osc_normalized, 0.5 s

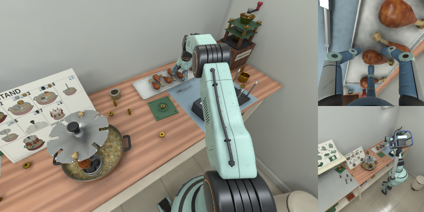R 608 -358 29, 18 -3 -98, 97 -17 18, 55, tips 0 -36 146, 31 18 146, -31 18 146. Base. Head -32 52. Camera 36 170 670, 52 -33 -79, -53 -85 0

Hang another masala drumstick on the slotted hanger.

[0.000, 0.001, -0.005, 0.000, 0.000, 0.000, 0.36, 0.000, 0.027, 0.001, -0.026, -0.013, 0.000, 0.025, -0.019, 0.000, 0.000, 0.000, 0.000, 0.000, 0.000]
